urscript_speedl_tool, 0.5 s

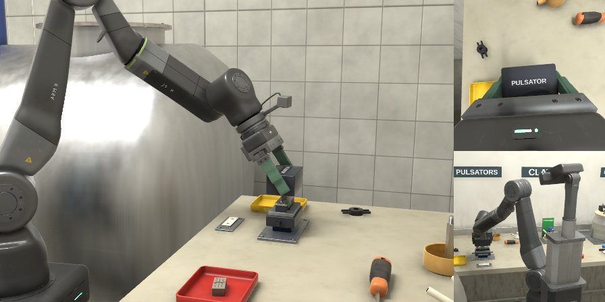R 126 261 1076, 53 83 -17, -31 0 -95, 95. Camera 367, 0 18 98, 100 0 0

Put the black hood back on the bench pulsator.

speedl(in_tool([-0.009, -0.001, 0.015, 0.00, 0.00, 0.00]), a=5)
rq_move(57)
